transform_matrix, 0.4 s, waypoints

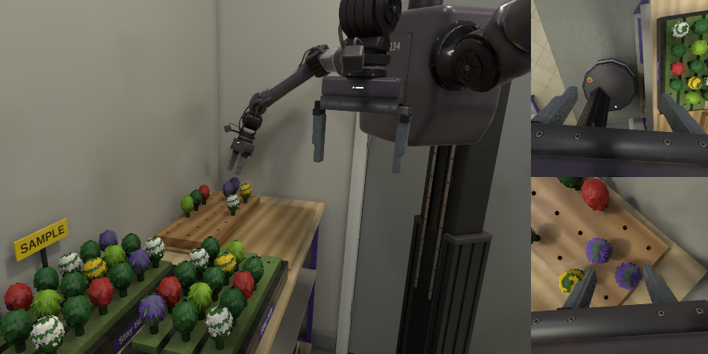R 345 -678 156, 37 10 -92, 24 -97 0, 62. L 332 257 417, 0 0 -100, 72 -70 0, 110. Base. Camera 616 760 546, -26 -93 -28, -96 26 2
right matrix: 0.897 0.240 0.372 0.345 0.220 -0.971 0.096 -0.678 0.384 -0.004 -0.923 0.156; gripper: 0.062
left matrix: 0.695 0.719 0.001 0.332 0.719 -0.695 0.001 0.257 0.001 -0.001 -1.000 0.417; gripper: 0.110
base: 0.000 0.000 0.000

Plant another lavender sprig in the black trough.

right matrix: 0.897 0.236 0.373 0.342 0.219 -0.972 0.089 -0.692 0.384 0.002 -0.923 0.147
left matrix: 0.695 0.719 0.000 0.332 0.719 -0.695 0.001 0.258 0.001 -0.001 -1.000 0.417
